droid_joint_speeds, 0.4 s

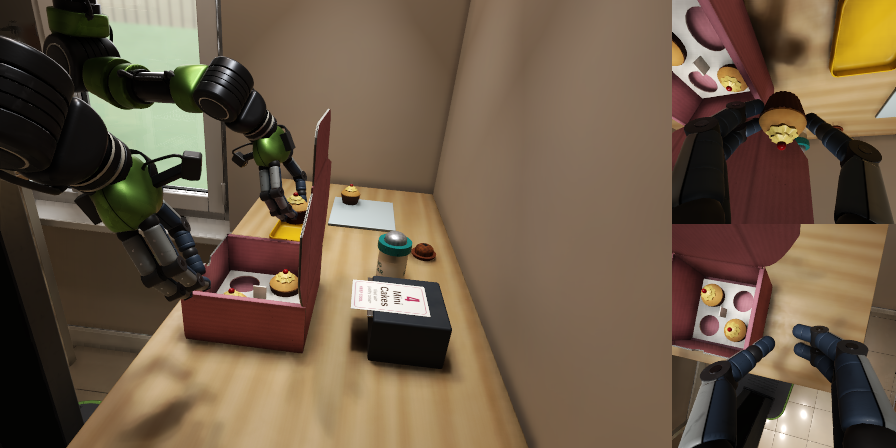R joints -1 -13 112 49 -91 62, 443 -100 163, 42 22 -88, 41 -91 -3, 20, tips 0 -19 145, 12 18 147, -12 18 147. L joints -15 -14 109 -44 -79 -73, 466 204 135, 42 -6 -91, 16 99 1, 44, tips 0 31 145, 12 -30 146, -12 -31 146. Torso joints 835. Base. Camera 672 -443 418, -17 89 -42, 97 22 8

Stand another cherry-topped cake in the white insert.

[0.00, 0.00, 0.00, 0.00, 0.00, 0.00, 0.85, 0.000, 0.000, 0.000, 0.000, 0.000, 0.000, 0.000, 0.000, 0.000, -0.48, 0.19, -0.13, 0.04, 0.07, -0.14, 0.68, 0.000, 0.000, 0.000, 0.000, 0.000, 0.000, 0.000, 0.000, 0.000, 0.000, 0.000, 0.000, 0.000]
